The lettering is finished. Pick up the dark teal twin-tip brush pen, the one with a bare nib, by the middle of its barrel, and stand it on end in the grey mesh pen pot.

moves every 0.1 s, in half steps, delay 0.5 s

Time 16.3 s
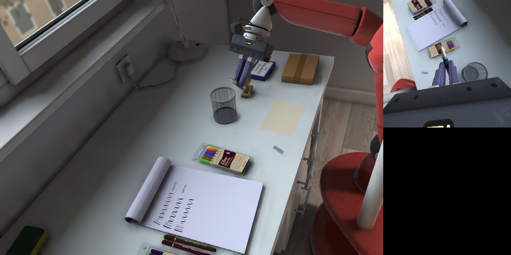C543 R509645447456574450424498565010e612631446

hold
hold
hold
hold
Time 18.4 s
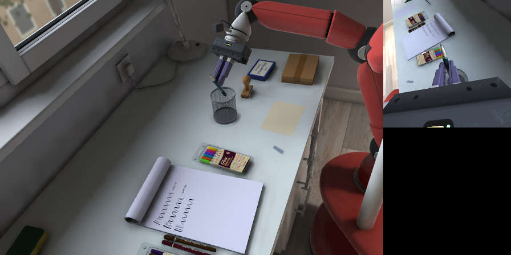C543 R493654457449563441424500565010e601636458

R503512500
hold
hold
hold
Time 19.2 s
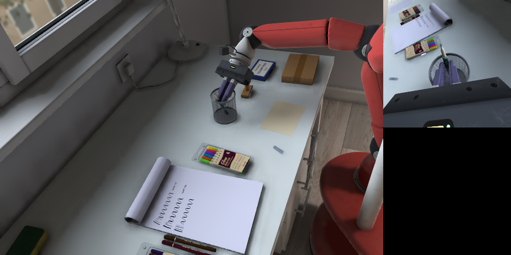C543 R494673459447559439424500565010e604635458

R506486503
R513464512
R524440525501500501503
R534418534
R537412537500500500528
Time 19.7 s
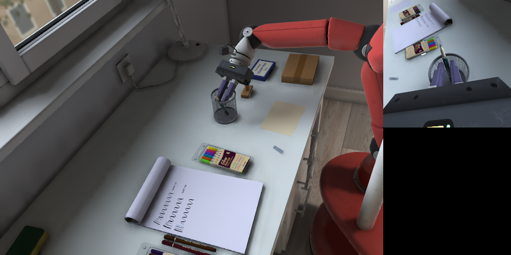C543 R494673459447559439424500565016e604635458

R534418534
R524442525
R512474511
hold
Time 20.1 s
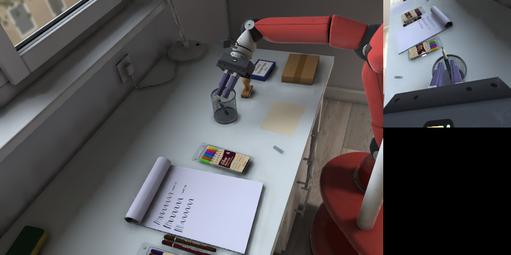C543 R496666462447559439424500565016e605635458

R501498499
hold
hold
hold
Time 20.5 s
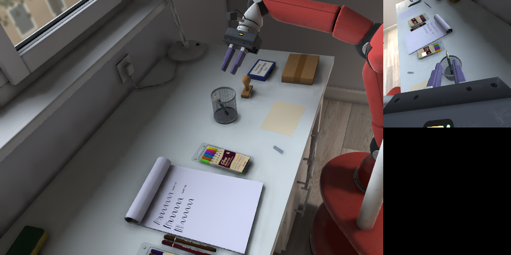C543 R503649470447559439424500565040e606635460

hold
hold
hold
hold
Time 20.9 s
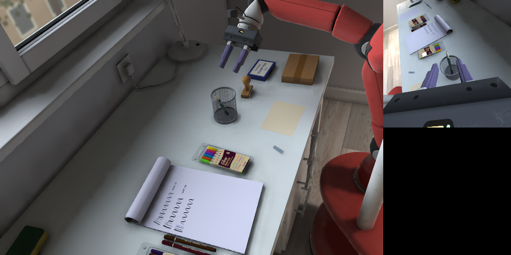C543 R503649470447559439424500565044e606635460

hold
hold
hold
hold
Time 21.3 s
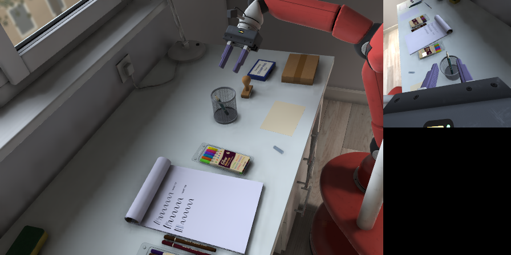C543 R503649470447559439424500565044e606635460

done
